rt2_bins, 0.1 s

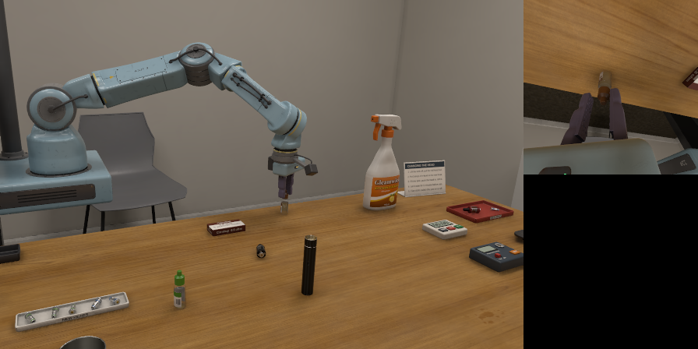R 587 -336 62, -1 0 -100, -87 -49 0, 26. Camera 31 -1293 431, 44 85 -28, 89 -45 3

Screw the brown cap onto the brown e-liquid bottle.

0 127 127 132 128 128 128 162
